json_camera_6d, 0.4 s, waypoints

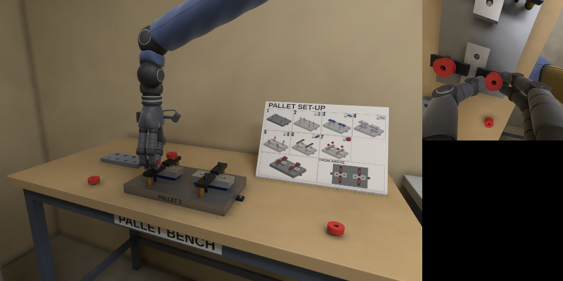R -180 63 817, -2 96 27, -17 26 -95, 27, tips 0 -26 176, 15 25 177, -15 24 178. Base. Camera 1239, 1 -97 -26
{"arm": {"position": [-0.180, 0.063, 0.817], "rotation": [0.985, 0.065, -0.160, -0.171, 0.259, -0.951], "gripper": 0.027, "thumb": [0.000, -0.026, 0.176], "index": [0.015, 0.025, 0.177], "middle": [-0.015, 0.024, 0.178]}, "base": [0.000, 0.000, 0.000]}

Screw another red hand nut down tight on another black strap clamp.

{"arm": {"position": [-0.179, 0.063, 0.816], "rotation": [0.567, 0.230, -0.791, -0.824, 0.140, -0.549], "gripper": 0.014, "thumb": [0.000, -0.011, 0.170], "index": [0.015, 0.014, 0.173], "middle": [-0.015, 0.012, 0.174]}, "base": [0.000, 0.000, 0.000]}
